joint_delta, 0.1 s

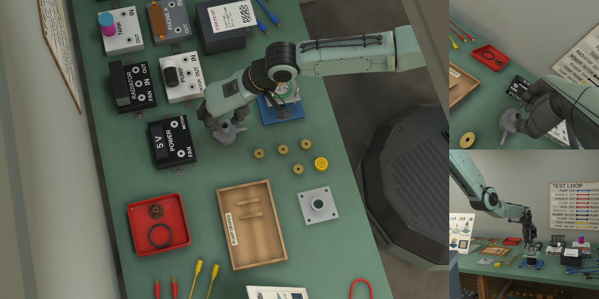R joints 32 34 44 8 -42 -14, 692 -344 87, 0 0 -100, 92 -40 0, 27, tips 19 33 149, 31 79 150, 8 79 150, -13 49 80. Torso joints 825. Base. Camera 1046 186 1591, -20 -29 -94, -84 54 1

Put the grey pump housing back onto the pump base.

R499518434509549489499t500500500i500499500m500499500r500500500 B500500500
